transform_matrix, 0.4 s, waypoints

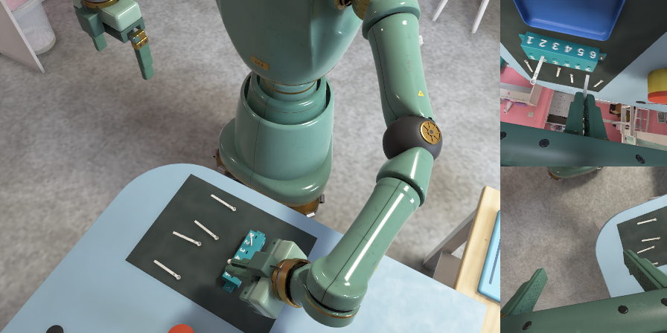R 518 -43 271, 0 0 -100, 0 100 0, 110. L 652 309 84, 10 -75 -65, 99 13 1, 4. Camera 822 470 771, -43 -33 -84, -61 80 0
right matrix: -1.000 0.000 -0.001 0.518 0.000 1.000 0.000 -0.043 0.001 0.000 -1.000 0.271; gripper: 0.110
left matrix: -0.077 0.992 0.105 0.652 0.646 0.129 -0.753 0.309 -0.760 0.010 -0.650 0.084; gripper: 0.004

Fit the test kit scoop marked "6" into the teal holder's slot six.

right matrix: -1.000 0.000 -0.001 0.518 0.000 1.000 -0.001 -0.044 0.001 -0.001 -1.000 0.271
left matrix: -0.075 0.991 0.108 0.653 0.620 0.131 -0.774 0.312 -0.781 0.009 -0.624 0.081; gripper: 0.000
